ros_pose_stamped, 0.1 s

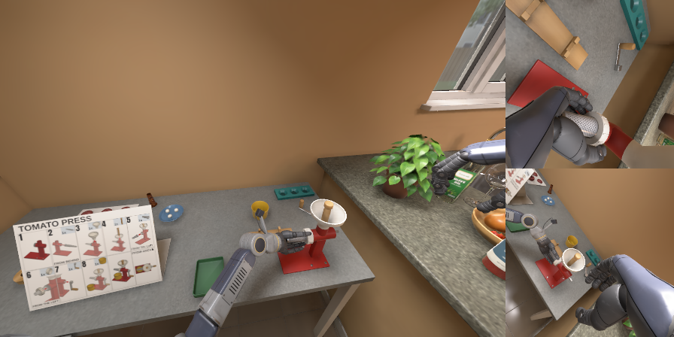R 403 -364 506, 0 0 -100, 76 65 0, 42, tips 15 18 124, 21 76 125, 4 75 126, -12 76 122, -28 78 109. L 552 -148 152, 23 -97 3, -47 -8 88, 61, tips 15 -9 124, 21 -85 125, 4 -85 125, -12 -85 122, -28 -87 109. Base. Camera 122 7 723, 84 9 -54, 11 -99 0
right_pose: {position: {x: 0.4034, y: -0.3637, z: 0.5057}, orientation: {x: -0.420, y: -0.908, z: -0.001, w: 0.001}}
right_gripper: {position: 0.0423}
right_thumb: {thumb_x: 0.0151, thumb_y: 0.0181, thumb_z: 0.1245}
right_index: {index_x: 0.0207, index_y: 0.0756, index_z: 0.1253}
right_middle: {middle_x: 0.0035, middle_y: 0.0753, middle_z: 0.1257}
right_ring: {ring_x: -0.0122, ring_y: 0.0760, ring_z: 0.1216}
right_little: {little_x: -0.0280, little_y: 0.0777, little_z: 0.1093}
left_pose: {position: {x: 0.5517, y: -0.1481, z: 0.1525}, orientation: {x: 0.689, y: -0.092, z: 0.256, w: 0.672}}
left_gripper: {position: 0.0608}
left_thumb: {thumb_x: 0.0154, thumb_y: -0.0091, thumb_z: 0.1243}
left_index: {index_x: 0.0209, index_y: -0.0847, index_z: 0.1252}
left_middle: {middle_x: 0.0038, middle_y: -0.0851, middle_z: 0.1253}
left_ring: {ring_x: -0.0124, ring_y: -0.0848, ring_z: 0.1217}
left_little: {little_x: -0.0278, little_y: -0.0870, little_z: 0.1091}
base: {forward: 0.0000, left: 0.0000, turn_left: 0.000}

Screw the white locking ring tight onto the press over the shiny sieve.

right_pose: {position: {x: 0.4038, y: -0.3637, z: 0.5056}, orientation: {x: -0.420, y: -0.908, z: -0.001, w: 0.001}}
right_gripper: {position: 0.0422}
right_thumb: {thumb_x: 0.0152, thumb_y: 0.0178, thumb_z: 0.1244}
right_index: {index_x: 0.0207, index_y: 0.0763, index_z: 0.1253}
right_middle: {middle_x: 0.0035, middle_y: 0.0758, middle_z: 0.1256}
right_ring: {ring_x: -0.0121, ring_y: 0.0752, ring_z: 0.1213}
right_little: {little_x: -0.0279, little_y: 0.0779, little_z: 0.1093}
left_pose: {position: {x: 0.5537, y: -0.1483, z: 0.1511}, orientation: {x: 0.692, y: 0.073, z: 0.089, w: 0.713}}
left_gripper: {position: 0.0604}
left_thumb: {thumb_x: 0.0154, thumb_y: -0.0094, thumb_z: 0.1243}
left_index: {index_x: 0.0208, index_y: -0.0845, index_z: 0.1252}
left_middle: {middle_x: 0.0037, middle_y: -0.0850, middle_z: 0.1253}
left_ring: {ring_x: -0.0124, ring_y: -0.0850, ring_z: 0.1217}
base: {forward: 0.0000, left: -0.0001, turn_left: 0.000}
